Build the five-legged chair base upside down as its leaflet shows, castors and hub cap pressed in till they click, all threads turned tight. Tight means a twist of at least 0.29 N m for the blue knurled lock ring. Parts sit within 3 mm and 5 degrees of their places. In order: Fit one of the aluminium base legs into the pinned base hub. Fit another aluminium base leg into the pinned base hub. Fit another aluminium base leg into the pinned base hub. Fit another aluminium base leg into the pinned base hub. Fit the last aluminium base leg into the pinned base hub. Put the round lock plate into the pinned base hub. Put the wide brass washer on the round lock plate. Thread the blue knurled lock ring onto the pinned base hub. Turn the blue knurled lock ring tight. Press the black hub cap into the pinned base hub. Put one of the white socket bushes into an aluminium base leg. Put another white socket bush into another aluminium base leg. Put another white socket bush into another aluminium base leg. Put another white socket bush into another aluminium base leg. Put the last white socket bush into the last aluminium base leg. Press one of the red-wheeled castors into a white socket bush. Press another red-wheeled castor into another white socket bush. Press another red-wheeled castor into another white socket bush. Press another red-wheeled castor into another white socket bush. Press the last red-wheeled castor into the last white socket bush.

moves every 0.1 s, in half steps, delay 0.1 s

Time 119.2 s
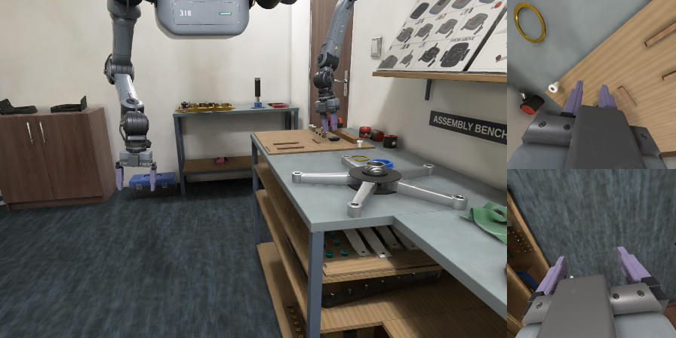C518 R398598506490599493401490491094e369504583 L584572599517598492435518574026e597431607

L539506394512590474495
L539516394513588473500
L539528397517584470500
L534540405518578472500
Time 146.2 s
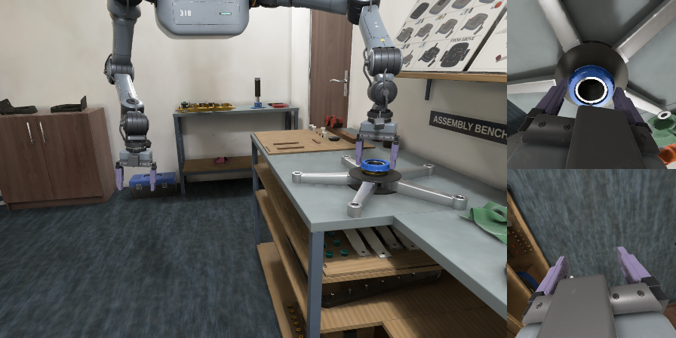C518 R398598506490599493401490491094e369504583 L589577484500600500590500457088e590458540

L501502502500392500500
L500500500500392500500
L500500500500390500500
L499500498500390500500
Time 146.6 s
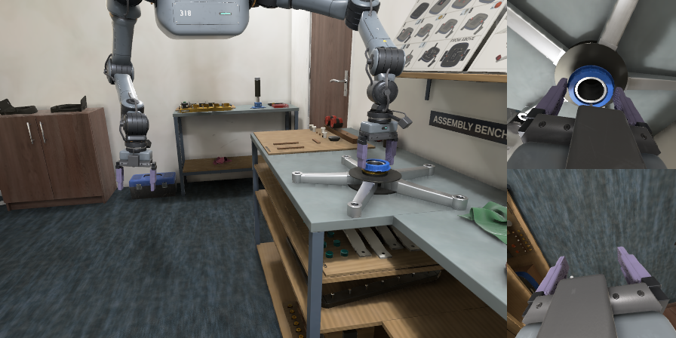C518 R398598506490599493401490491094e369504583 L589577484500600500592500538088e590462543

L500500500500392500500
L500500500500392500500
L500500500500390500500e498512508
L500500500500390500500
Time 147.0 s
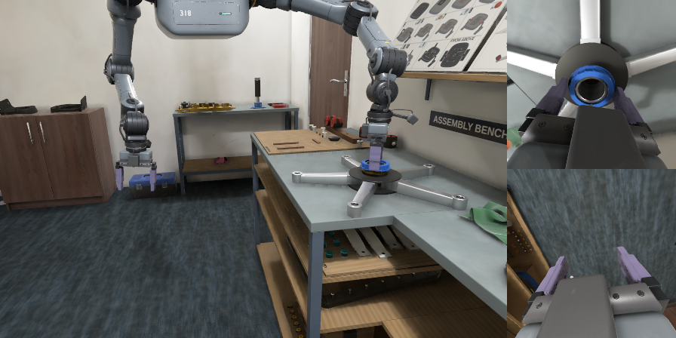C518 R398598506490599493401490491094e369504583 L589577484500600500533500595088e590467546

L500500500500390500500
L498502501500390500500
L500502500500392500500
L500500500500392500500
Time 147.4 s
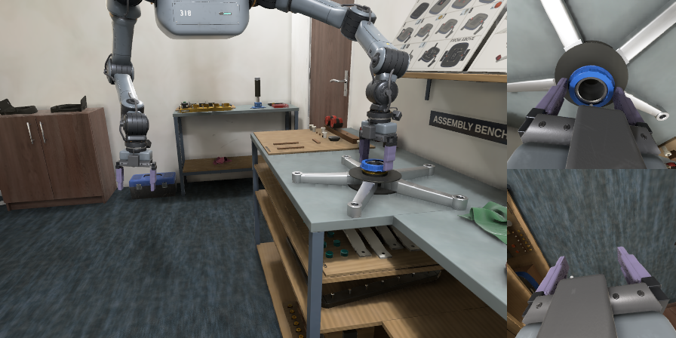C518 R398598506490599493401490491094e369503583 L589577484500600500450500587088e589470548

L500500500500392500500
L500500500500390500500e496512505
L499500498500390500500
L499498498500392500500
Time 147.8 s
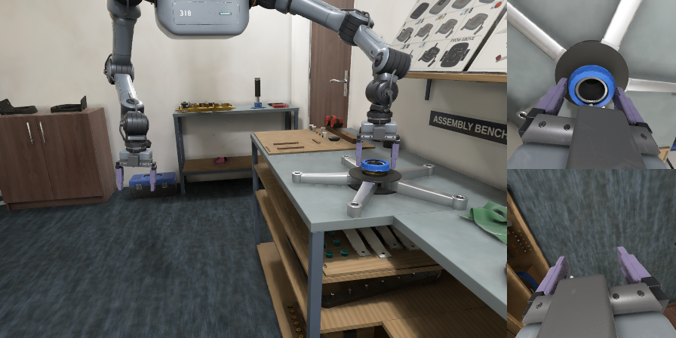C518 R398598506490599493401490491094e369504583 L589577484501600500402501521088e588474549

L498500501500392500500
L500502500498394501460
L501500502500432500460
L501500502500476500460
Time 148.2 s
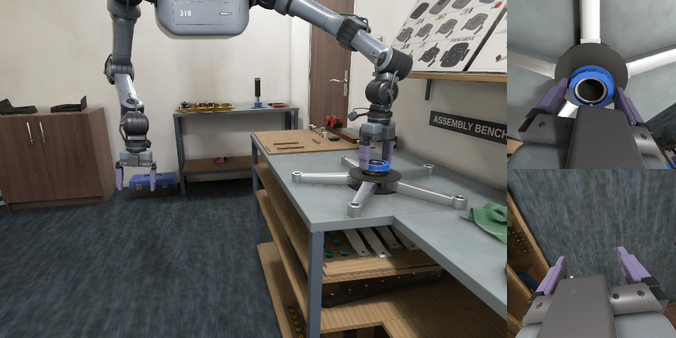C518 R398598506490599493401490491094e369504583 L589577484500600500416500445088e587478551

hold
L500500500500500500460
L500500500500502500490
L500500500500506500490
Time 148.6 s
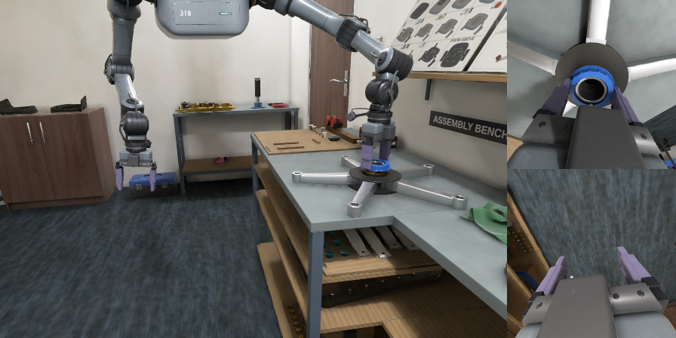C518 R398598506490599493401490491094e369504583 L589577484500600500419500442076e586479551

L500500500500542500490
L500500500500584500500
L500500500500604500500
L500500500500608500500e508478490
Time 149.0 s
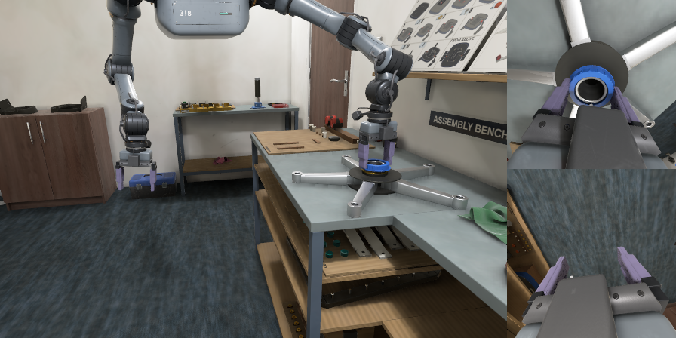C518 R398598506490599493401490491094e369504583 L589577484500600500402500481076e587477551

L500500500500608500500
L500500500500608500500
L500500500500608500500
L500500500500608500500
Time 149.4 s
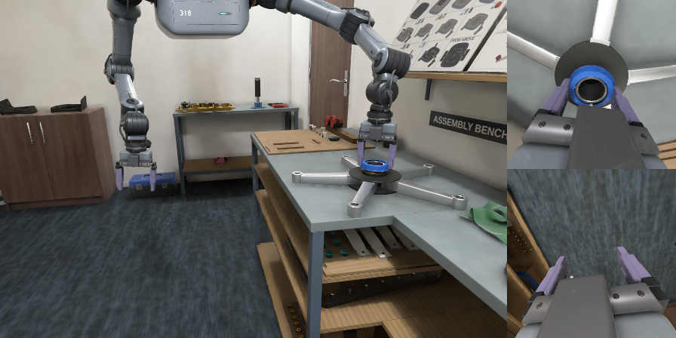C518 R398598506490599493401490491094e369503583 L589577484500600500420500560076e588473549

L500500500500608500500
L500500500500606500500
L500500500500608500500e505478485
L500500500500608500500
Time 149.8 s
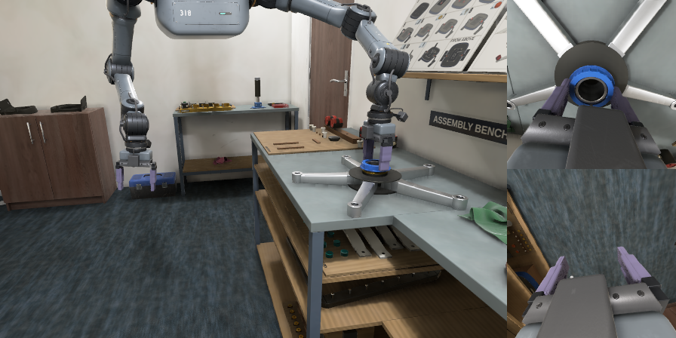C518 R398598506490599493401490491094e369503583 L589577484500600500491500600076e589470547

L500500500500608500500
L500500500500608500500
L500500500500608500500
L500500500500606500500
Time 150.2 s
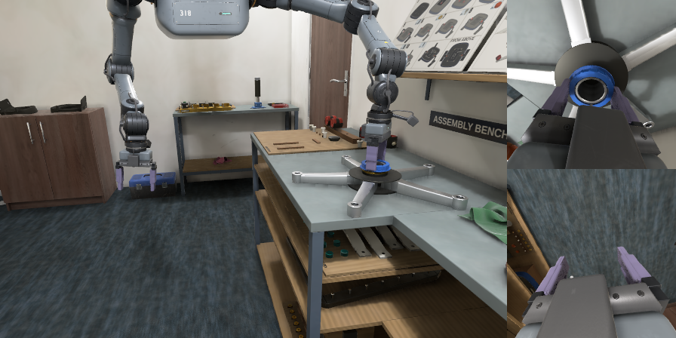C518 R398598506490599493401490491094e369504583 L589577484500600500568500574076e590465544

L500500500500608500500
L500500500500608500500
L500500500500608500500e500478486
L500500500500608500500
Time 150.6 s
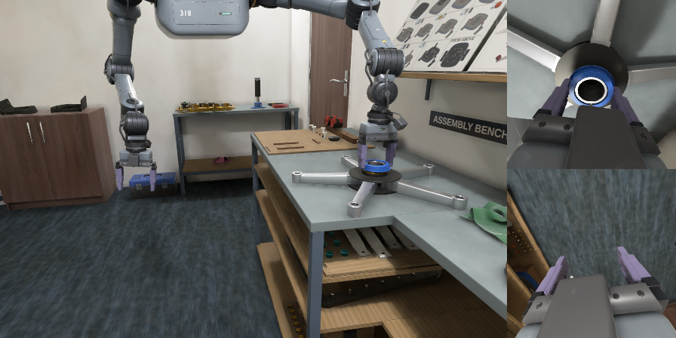C518 R398598506490599493401490491094e369503583 L589577484500600500600500500076e590462542

L500500500500608500500
L500500500500606500500
L500500500500606500500
L500500500500608500500
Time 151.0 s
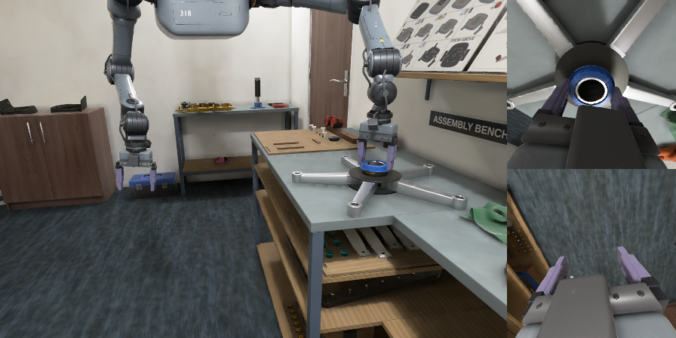C518 R398598506490599493401490491094e369504584 L589577484500600500567500426076e590457539

L500500500500608500500
L500500500500602500500e493476478
L500500500500566500500
L500500500500524500500
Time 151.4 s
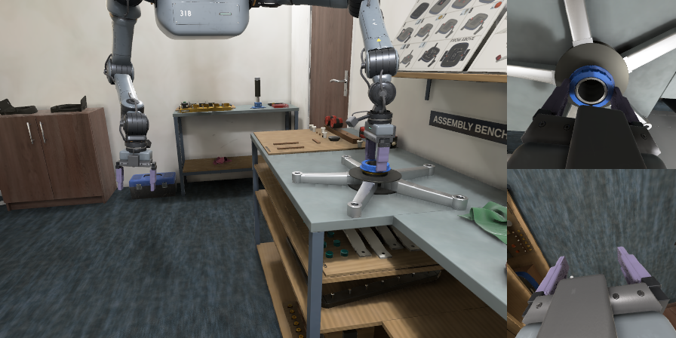C518 R398598506490599493401490491094e369504584 L589577484500600500497500400076e589453535

hold
hold
L500500500500500500512
hold
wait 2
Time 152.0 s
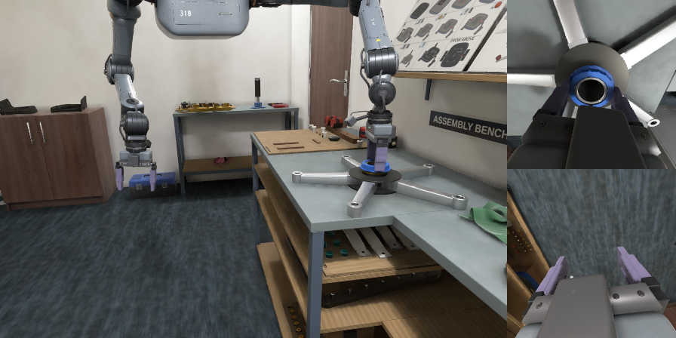C518 R398598506490599493401490491094e369504583 L589577484500600500492500400080e589452534

hold
hold
L500500500500478500500
L500500500500434500500
L500500500500402500500
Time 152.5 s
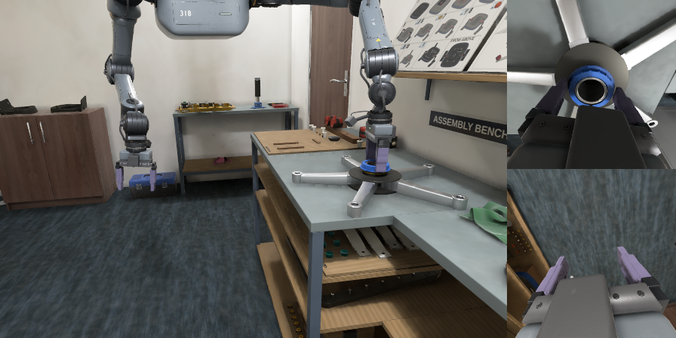C518 R398598506490599493401490491094e369504584 L589577484500600500499500400088e589452534

L500500500500392500500
L500500500500390500500
L503500501500390500500
L500500500500390500500
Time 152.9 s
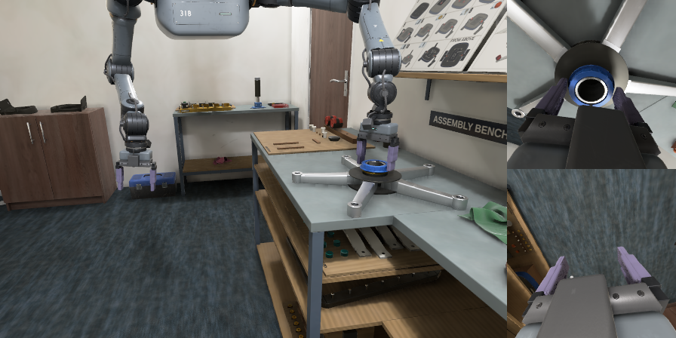C518 R398598506490599493401490491094e369504584 L589577484500600500571500429088e590457538

L500500500500390500500
L500500500500390500500
L500500500500390500500
L500502500500390500500
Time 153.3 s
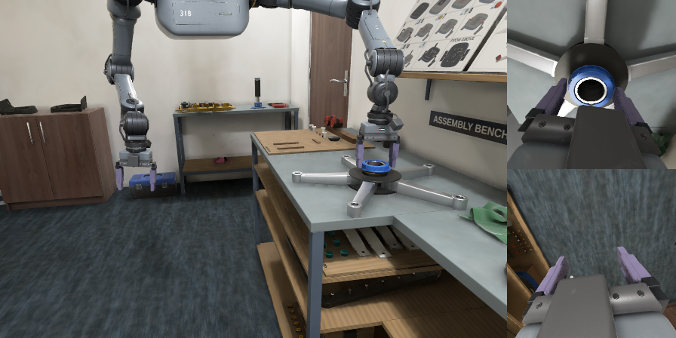C518 R398598506490599493401490491094e369504583 L589577484500600500600500507088e590462542

L500502500500390500500e498514508
L500500500500390500500
L499498498500390500500
L498500501500390500500
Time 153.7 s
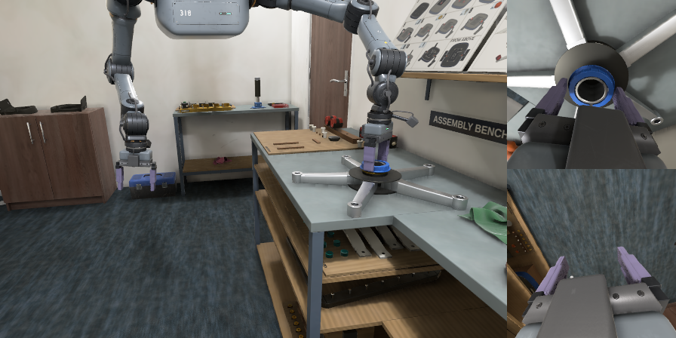C518 R398598506490599493401490491094e369503583 L589577484500600500560500580088e590466544

L500500500502392499500
L500502500502390499500
L500500500500390500500
L500500500500390500500
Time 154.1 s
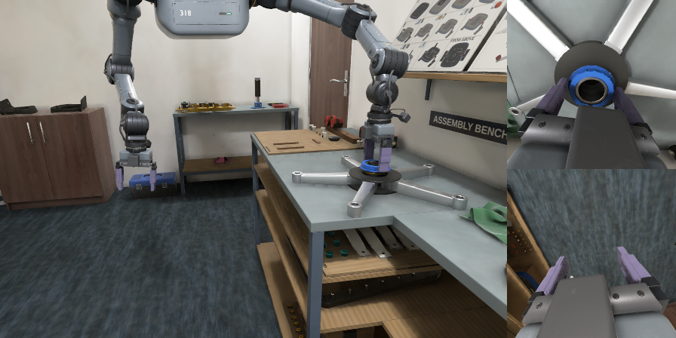C518 R398598506490599493401490491094e369503583 L589577484500600500480500598088e589470546

L500500500500390500500e497512507
L499500498500390500500
L500500500500390500500
L498500501500390500500
